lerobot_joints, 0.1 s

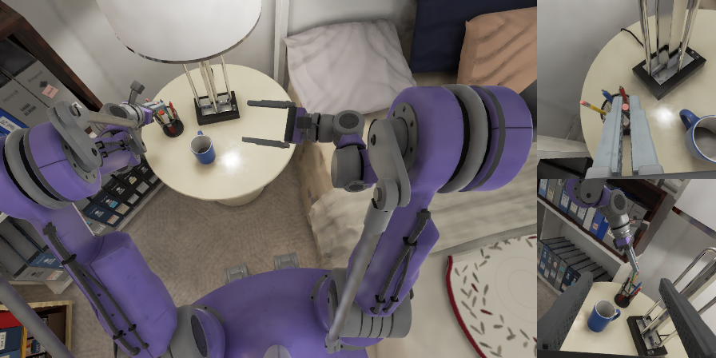R joints 14 19 154 81 76 63, 399 -51 380, 44 87 -21, 86 -34 37, 80. L joints 12 40 140 36 47 118, 624 214 227, 67 -29 -69, -51 -85 -14, 7. Torso joints 292. Camera 13 -12 975, 35 -8 -93, -22 -98 0
{"right_j1.pos": 13.7, "right_j2.pos": 19.3, "right_j3.pos": 154.4, "right_j4.pos": 81.1, "right_j5.pos": 76.0, "right_j6.pos": 63.2, "right_grip.pos": 100, "left_j1.pos": 11.5, "left_j2.pos": 40.1, "left_j3.pos": 139.6, "left_j4.pos": 35.8, "left_j5.pos": 47.4, "left_j6.pos": 118.0, "left_grip.pos": 8, "t1.pos": 292.5}

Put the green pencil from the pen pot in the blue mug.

{"right_j1.pos": 13.7, "right_j2.pos": 19.3, "right_j3.pos": 154.4, "right_j4.pos": 81.1, "right_j5.pos": 76.0, "right_j6.pos": 63.2, "right_grip.pos": 100, "left_j1.pos": 12.6, "left_j2.pos": 33.7, "left_j3.pos": 140.6, "left_j4.pos": 41.3, "left_j5.pos": 48.0, "left_j6.pos": 113.7, "left_grip.pos": 0, "t1.pos": 292.5}
